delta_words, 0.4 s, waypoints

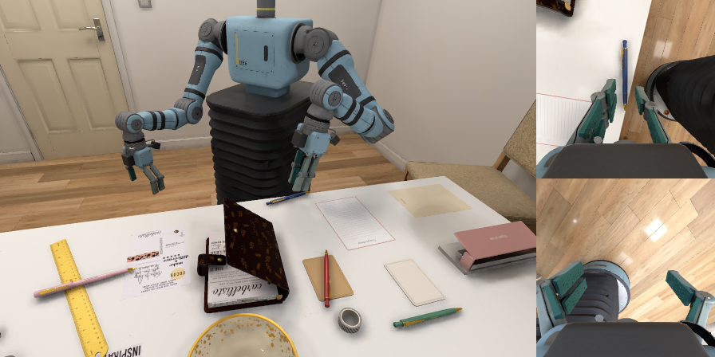R -415 551 817, 0 100 0, -85 0 53, 120. L 85 410 639, -23 96 -12, -44 1 90, 31. Camera 1212, 1 53 85, 100 -1 0

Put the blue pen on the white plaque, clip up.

R right 0 L down 8 tipaway 0 open 1
